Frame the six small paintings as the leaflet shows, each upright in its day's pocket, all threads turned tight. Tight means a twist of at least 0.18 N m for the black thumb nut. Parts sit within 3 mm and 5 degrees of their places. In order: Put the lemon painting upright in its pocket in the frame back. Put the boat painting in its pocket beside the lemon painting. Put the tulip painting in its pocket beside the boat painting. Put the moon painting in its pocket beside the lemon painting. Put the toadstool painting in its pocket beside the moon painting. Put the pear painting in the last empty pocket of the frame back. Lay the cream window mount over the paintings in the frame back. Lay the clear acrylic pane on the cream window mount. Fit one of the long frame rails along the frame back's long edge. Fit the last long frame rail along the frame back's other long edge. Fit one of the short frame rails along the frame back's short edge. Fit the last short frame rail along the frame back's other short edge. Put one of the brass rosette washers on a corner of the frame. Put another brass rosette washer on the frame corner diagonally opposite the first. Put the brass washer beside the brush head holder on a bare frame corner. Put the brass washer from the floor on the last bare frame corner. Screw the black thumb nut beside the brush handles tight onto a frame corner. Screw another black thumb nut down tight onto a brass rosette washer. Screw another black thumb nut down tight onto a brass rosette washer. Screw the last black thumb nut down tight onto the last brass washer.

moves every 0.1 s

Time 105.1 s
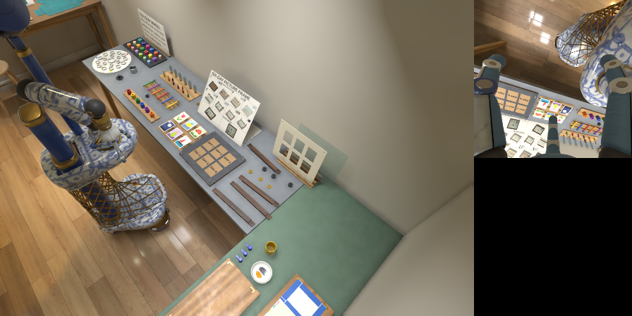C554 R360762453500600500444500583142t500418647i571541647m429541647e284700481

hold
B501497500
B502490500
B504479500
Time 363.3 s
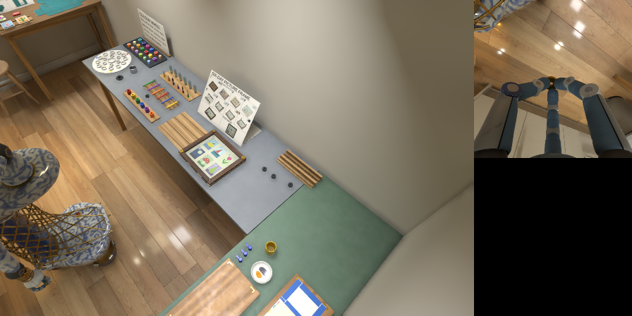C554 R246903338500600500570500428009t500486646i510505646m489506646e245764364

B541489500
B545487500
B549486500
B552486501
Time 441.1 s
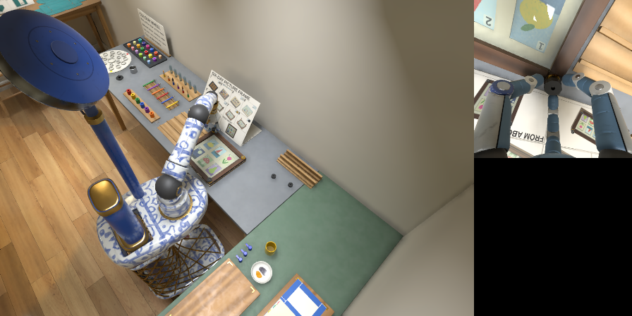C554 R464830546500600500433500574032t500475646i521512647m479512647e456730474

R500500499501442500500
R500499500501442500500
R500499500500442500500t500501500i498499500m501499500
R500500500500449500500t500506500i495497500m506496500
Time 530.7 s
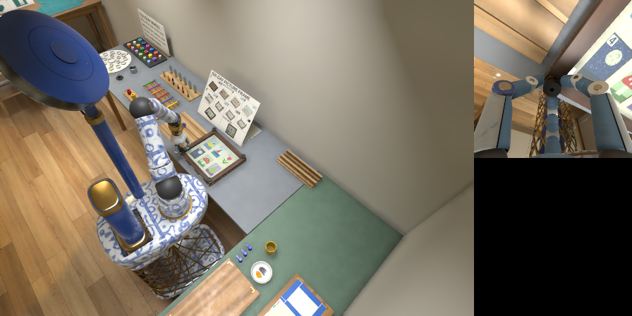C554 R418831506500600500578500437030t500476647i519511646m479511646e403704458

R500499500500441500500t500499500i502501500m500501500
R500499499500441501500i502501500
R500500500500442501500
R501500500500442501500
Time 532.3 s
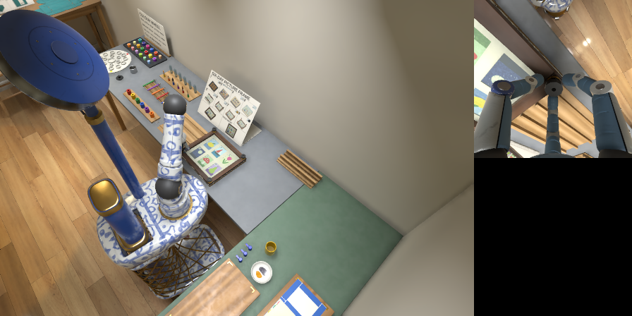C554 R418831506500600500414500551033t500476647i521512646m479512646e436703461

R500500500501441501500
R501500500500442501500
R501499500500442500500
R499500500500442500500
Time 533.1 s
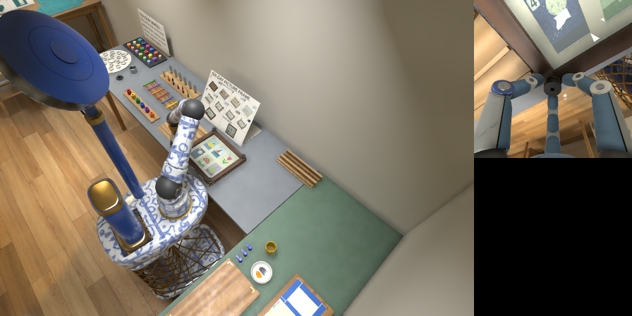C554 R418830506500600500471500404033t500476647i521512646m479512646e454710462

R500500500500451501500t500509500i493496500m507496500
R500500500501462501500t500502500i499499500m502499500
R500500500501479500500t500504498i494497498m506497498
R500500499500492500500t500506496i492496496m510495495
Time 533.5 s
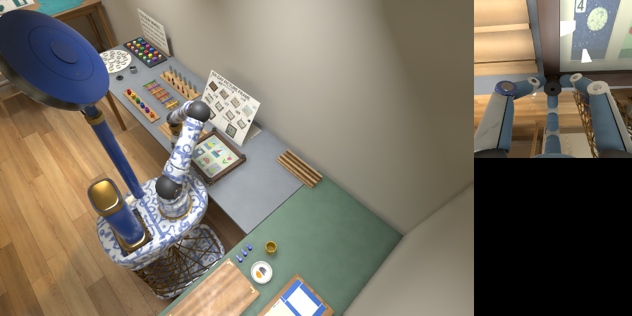C554 R418831506500600500516500401025t500479646i518510646m482510646e459713462

hold
Rt500507497i492495496
R500499500500503500500i493495497
R500500500500515500500
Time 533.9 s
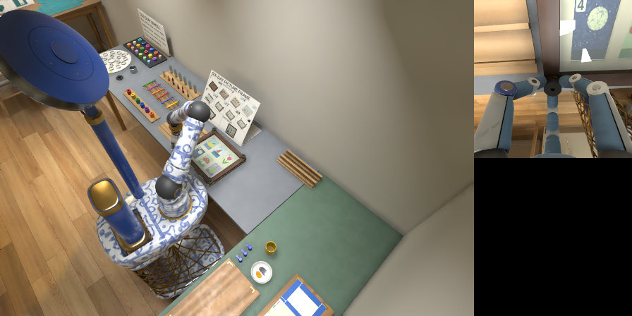C554 R418831506500600500515500401023t500480646i516510645m483509646e459713462

R501500500500529500500t500506498i495496498m507497497
R501500499500543499500t500504499i496498498m505497498
R500500499499553499500t500505499i495498498m506496498
R500500500499558500500t500506498i494498498m507495497
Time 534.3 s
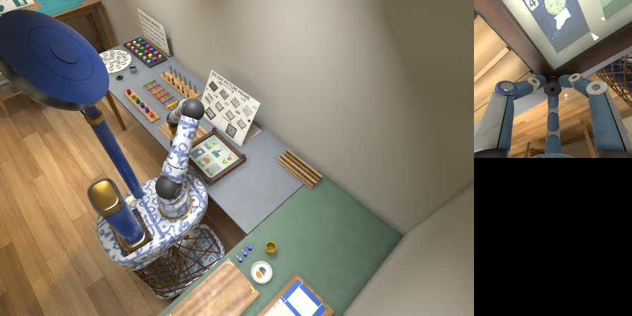C554 R418831506500600500450500413023t500480646i517509646m483510646e454710462

R501500500500559500500t500507497i493497497m508494496
R501500500500558499500i492497497
R500500499499558499500m508493496
R500500499499559500500
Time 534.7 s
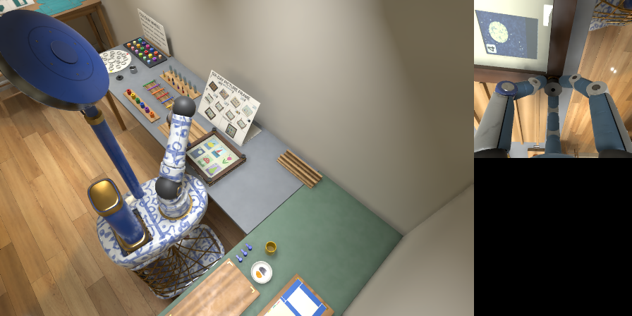C554 R418831506500600500402500480023t500481646i517509646m483510646e445706462

R500500500500559500500
R500500500499558499500
R501500500499558499500
R501500500500559499500
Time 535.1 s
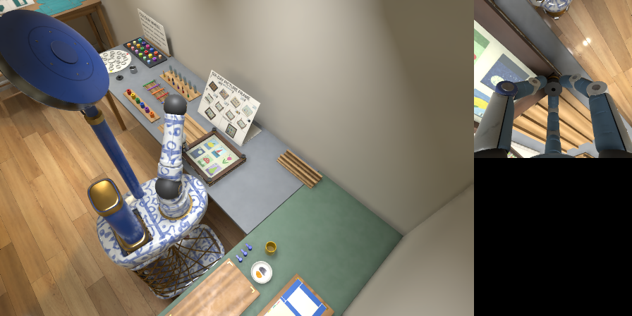C554 R418831506500600500420500561023t500481646i517510646m484510646e437703461

R501500499500559500500
R501500499500558500500i491495496m507493496
R500501500499558500500
R500501500499558499500
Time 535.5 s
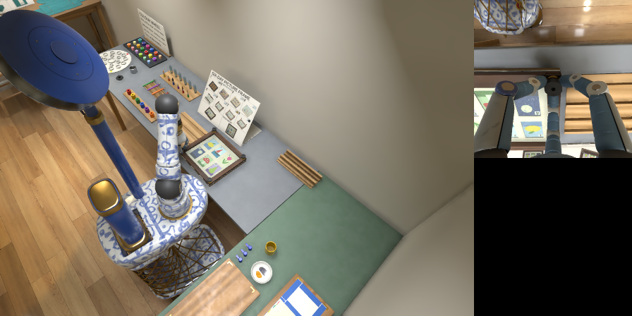C554 R418831506500600500482500598022t500481646i517509646m484510646e429702460

R501500499499559499500
R501500499500559499500e477499498
R501500499500558499500
R501500499500558500500
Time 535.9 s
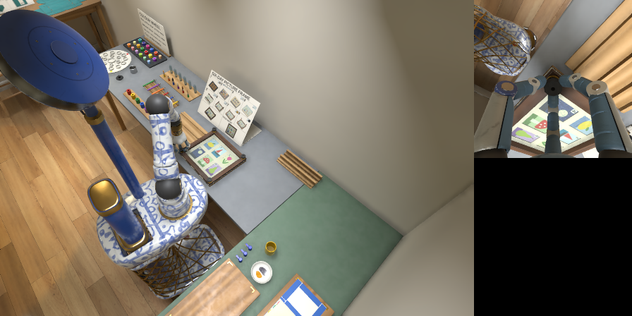C554 R418831506500600500562500578022t500480646i518509646m484510646e420701460

R501501499500558500500
R501500499500559499500
R500500500499559499500i491497496m505494497
R500501500499558500500
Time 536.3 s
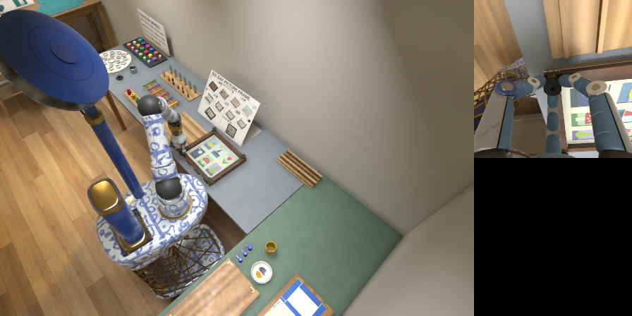C554 R418831506500600500600500494023t500480646i517508646m483509646e412702459

R501500500500558500500
R500500499500558499500
R500500499500558499500
R501500500500558499500
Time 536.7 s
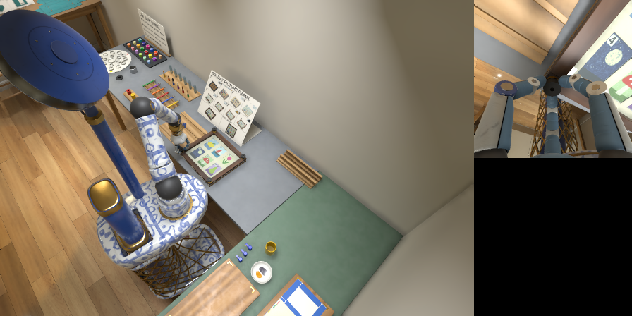C554 R418831506500600500562500422023t500479646i516509645m483508646e404704458

R500500500500557499500
R500500500500549500500
R500500500500538500500t500505498i495497498m506496497
R501500500500521500500t500502499i498499499m502498499
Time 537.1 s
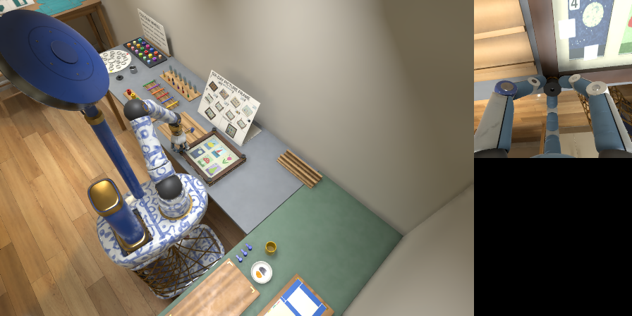C554 R418831506500600500503500400023t500480646i516509645m482509646e397706458

R500500500500504499500t500499500i501500500m499500500
R501500500499487500500t500498500m499500500
R500500500499472500500t500498500i502501500m498501500
R500500500500458500500t500498500
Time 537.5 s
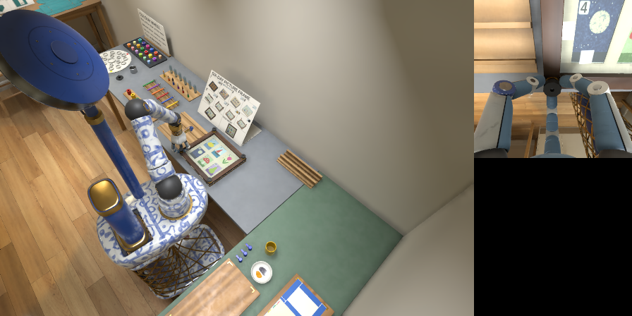C554 R418831506500600499520499402026t500478646i517510646m480509646e398706458

R500500500501447500500
R500500500500442501500
R500500500500442501500i501501500m499501500
R500499500500441501500t500499500i502501500m499502500
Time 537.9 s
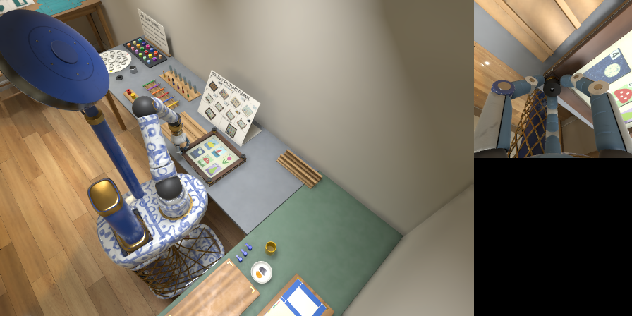C554 R418831506500600500589500455029t500476646i519511646m479510646e406704459

R500499499500441501500i502501501
R500500499500442500500i502501501
R500500500500442500500
R500499500500442501500
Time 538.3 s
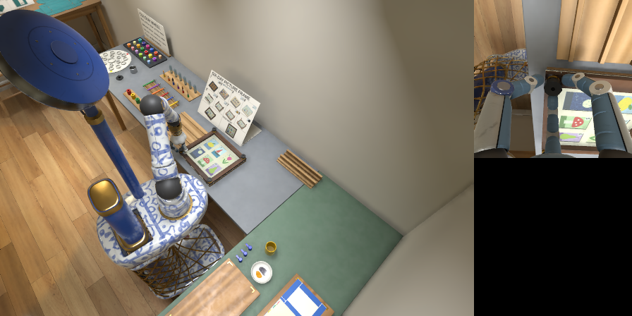C554 R418831506501600500596499527032t500476646i521512646m479512646e414702459

R501499500500442501500
R501500500500442501500
R500500500500442501500
R500500500500441501500
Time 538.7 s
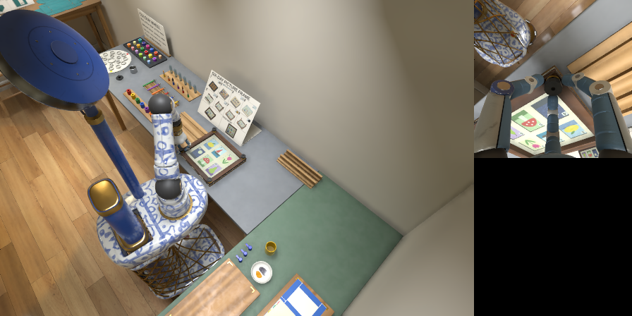C554 R418831506500600500533500594032t500476646i521512646m479512646e422702460

R500500499500441501500
R500500499500442500500
R500500500500442500500
R500499500500442501500e516502501
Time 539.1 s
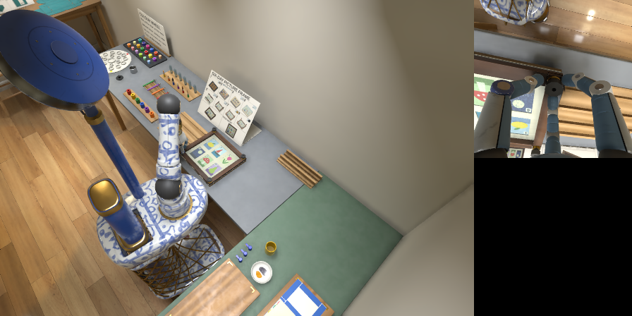C554 R418831506500600500451500587032t500476646i521512647m479512646e430702461

R500499500500442501500
R500500500500442501500
R500500500501442501500
R500500500501442501500
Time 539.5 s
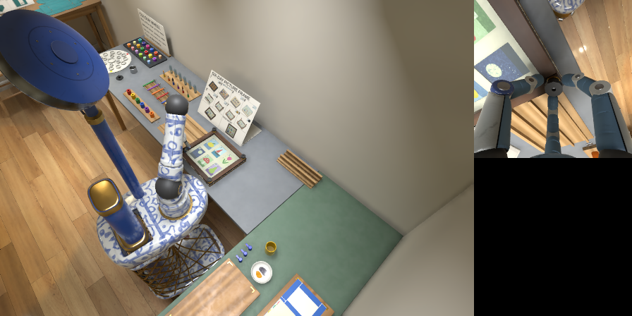C554 R418831506500600500402500521032t500476646i521512647m479512646e438704461

R500499499500441500500
R500499500500441500500
R500500500501442501500
R500500500501442501500
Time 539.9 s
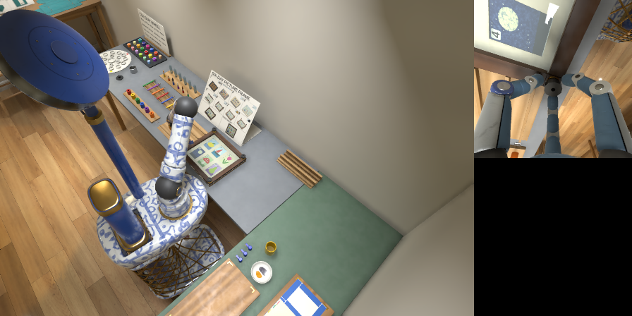C554 R418831506500600500420500441032t500476646i521512647m479512646e447706462

R500500500500442500500
R500500500500442500500
R500500500501443501500t500502500i498499500m502499500
R501499500501451501500t500508500i493496500m507496500
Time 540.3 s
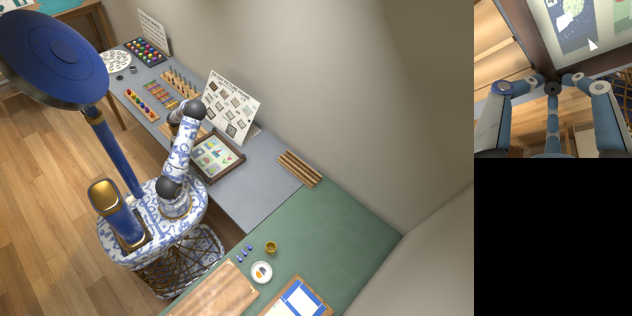C554 R418831506500600500489500401031t500477646i520512647m479512646e455711462

R501499500500462500500t500502500i498499500m501500500
R500500500500478500500t500504499i494496498m506497498
Rt500505497i493496496m508496496
hold
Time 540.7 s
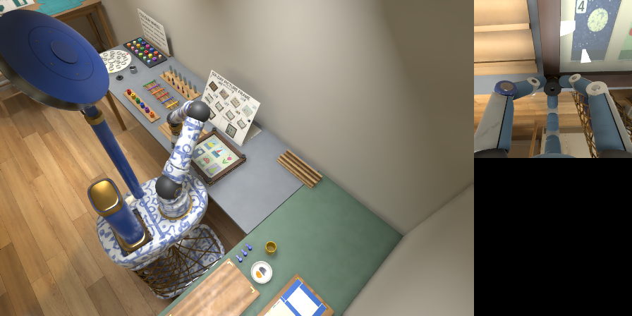C554 R418831506500600500516500401024t500480646i516510646m482510646e459713462

Rt500503498i495497497m506497497
R500500500500503500500t500505498i493496496m508496496
R500500499500514500500t500511495i485491492m516492492
R500500500500528500500t500519491i477487485m524487485
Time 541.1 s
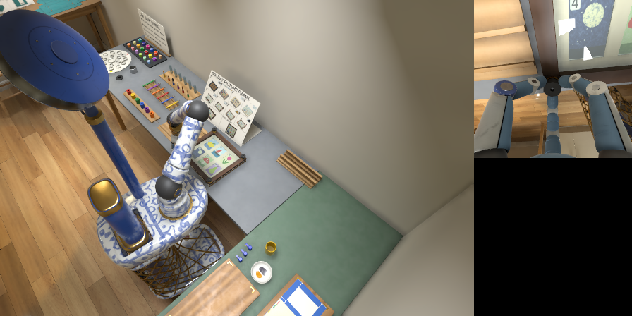C554 R418831506500600500503500400022t500480645i516509645m483509645e458713462

R500500500500543500500i476487485m524487485
R500500500499554499500t500520489i475486483m525486483
R500500500499558499500t500522488i472484480m528484480
R500500500499559499500t500524485i469483476m531482476
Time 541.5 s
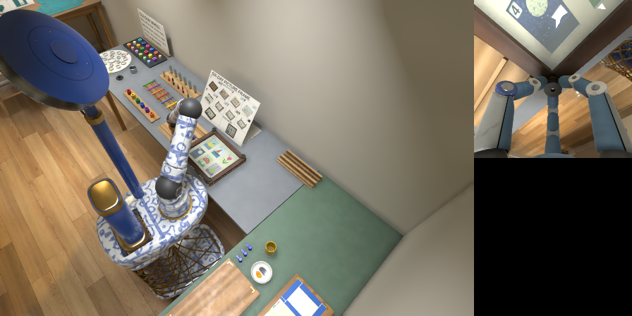C554 R418831506500600500441500419021t500482645i516509645m484509645e451709462

R500500499500559500500t500525485i467482474m532481475
R500500500500559500500
R500499500500559499500
R500499500499559499500
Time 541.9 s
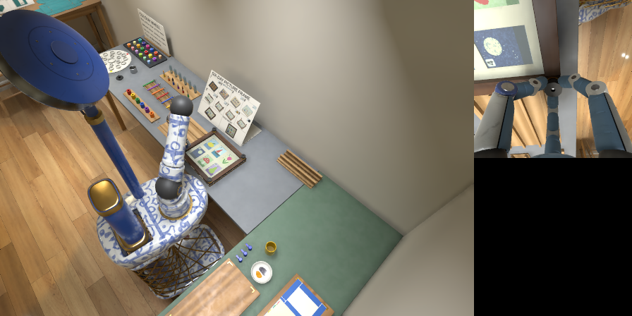C554 R418831506500600500400500502020t500482645i516508645m483509645e442705462

R500500500499559500500
R500500500500559500500
R501500500500559499500
R501500500499558499500i466484474
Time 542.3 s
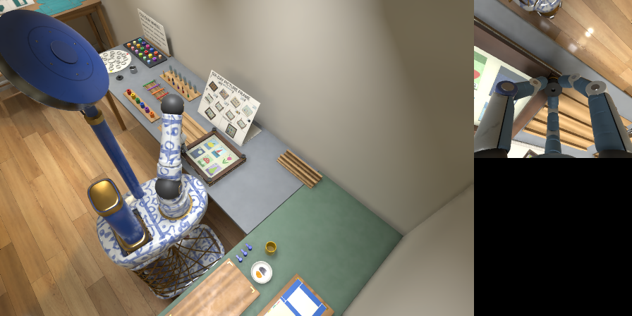C554 R417831506500600500428500570020t500483644i516508645m484510645e434703461

R501500500499558500500
R501500500500559500500
R501500500500559499500
R501500500499559499500
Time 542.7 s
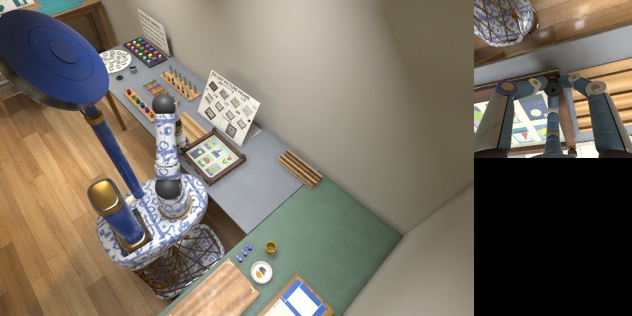C554 R417831506500600501505500600020t500482645i516508645m484509645e426702460

R502500500499559500500i465485474
R502500500499557500500
R502500499500548499500
R501500499500538499500
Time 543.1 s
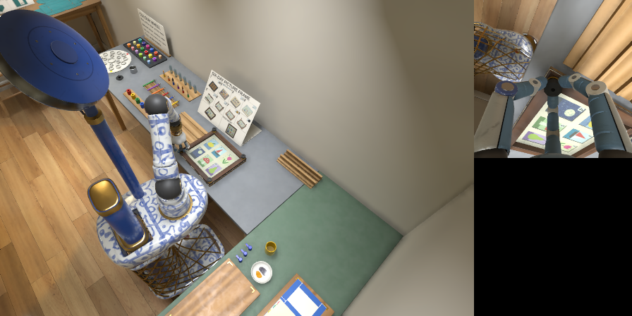C554 R417831506500600500579500562020t500482645i516509645m484509645e419702460

R502500499500534500500
R502500499499533500500
R501500499499532500500
R501500499499532500500
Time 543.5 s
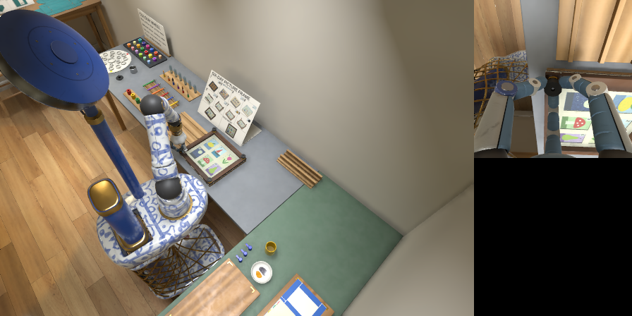C554 R417831506500600500598500519020t500482645i516509645m485510645e414702460

R501500499500532499500
R501500499500532499500m529480476
R501500500500533500500
R501500499500533500500i465487474m527477476
